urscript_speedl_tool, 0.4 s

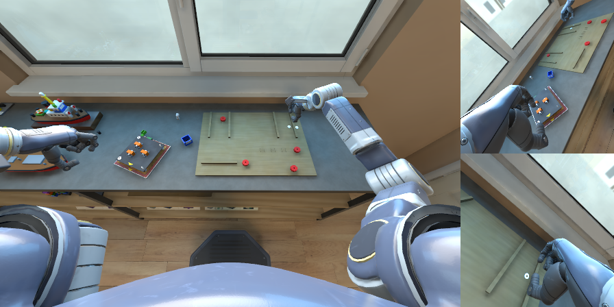R 287 541 552, -1 100 2, -6 -2 100, 13, tips 17 27 106, 17 67 108, 7 44 74, -10 41 66, -21 39 60. L -420 399 242, 1 100 0, -48 0 -88, 21, tips 17 -22 107, 17 -72 108, 6 -43 74, -10 -40 66, -21 -39 60. Base. Head 0 57. Camera 632, 0 84 54, 100 0 0

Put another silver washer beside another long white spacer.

speedl(in_tool([-0.048, 0.014, 0.117, 0.01, 0.00, 0.12]), a=5) # right
rq_move(220) # right
set_thumb([0.000, 0.000, 0.000]) # right
set_index([0.000, 0.000, 0.000]) # right
set_middle([0.000, 0.000, 0.000]) # right
set_ring([0.000, 0.000, 0.000]) # right
set_little([0.000, 0.000, 0.000]) # right
speedl(in_tool([0.000, 0.000, 0.000, 0.00, 0.00, 0.00]), a=5) # left
rq_move(200) # left
set_thumb([0.000, 0.000, 0.000]) # left
set_index([0.000, 0.000, 0.000]) # left
set_middle([0.000, 0.000, 0.000]) # left
set_ring([0.000, 0.000, 0.000]) # left
set_little([0.000, 0.000, 0.000]) # left
set_base([0.000, 0.000, 0.000])
set_head([0.00, 0.00])
